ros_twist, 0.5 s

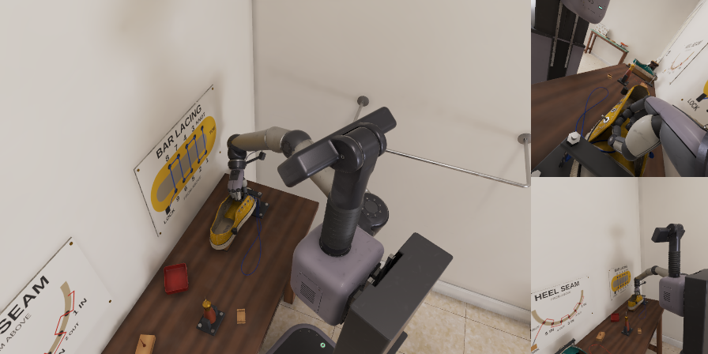R 482 -120 84, -39 -1 -92, -39 91 16, 0, tips 14 33 91, 16 43 92, 6 36 58, -8 34 52. Base. Camera -161 426 1098, 48 -49 -73, -71 -71 0

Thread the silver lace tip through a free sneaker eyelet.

twist: {linear: {x: -0.012, y: -0.014, z: 0.006}, angular: {x: -0.13, y: 0.32, z: 0.05}}
gripper: {position: 0.000}
thumb: {thumb_x: 0.000, thumb_y: -0.004, thumb_z: 0.002}
index: {index_x: -0.002, index_y: 0.004, index_z: 0.004}
middle: {middle_x: 0.000, middle_y: 0.000, middle_z: -0.006}
ring: {ring_x: 0.000, ring_y: 0.002, ring_z: -0.005}
cmd_vel: {linear: {x: 0.000, y: 0.000}, angular: {z: 0.000}}
